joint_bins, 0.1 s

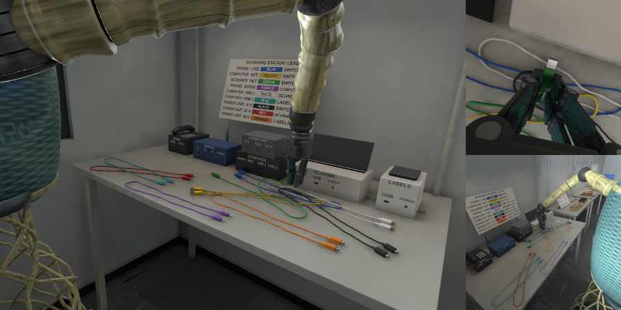R joints 110 37 35 87 -66 -51 29, 821 -338 831, 0 0 -100, 7 -100 0, 13. Torso joints 683. Base. Camera -68 -806 1188, 73 62 -27, 66 -75 4

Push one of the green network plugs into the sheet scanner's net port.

128 128 128 128 128 128 128 16 128 128 128 128
